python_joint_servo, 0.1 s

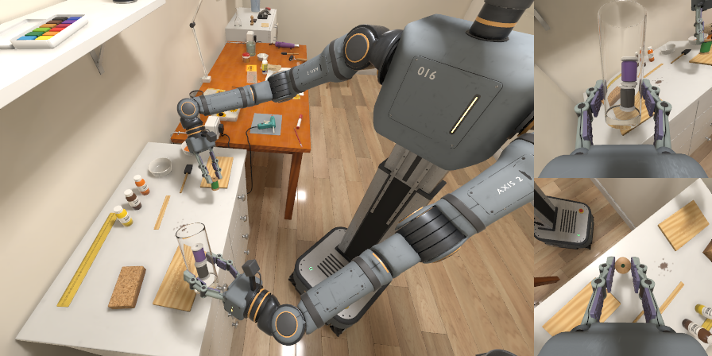R joints 12 52 70 87 -93 69, 464 -424 137, 9 59 -80, 99 6 15, 26. L joints 41 -14 31 83 -58 54, 655 -145 188, 33 -94 -9, -90 -28 -34, 60. Torso joints 821. Camera 687 118 743, -44 -51 -74, -77 64 2
right.servo_j([0.202, 0.899, 1.222, 1.512, -1.626, 1.204])
right.gripper.move(0.026)
left.servo_j([0.724, -0.248, 0.545, 1.454, -1.015, 0.942])
left.gripper.move(0.060)
torso.move(0.821)

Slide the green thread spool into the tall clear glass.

right.servo_j([0.325, 0.799, 1.244, 1.486, -1.635, 1.411])
right.gripper.move(0.021)
left.servo_j([0.721, -0.248, 0.551, 1.454, -1.017, 0.944])
left.gripper.move(0.050)
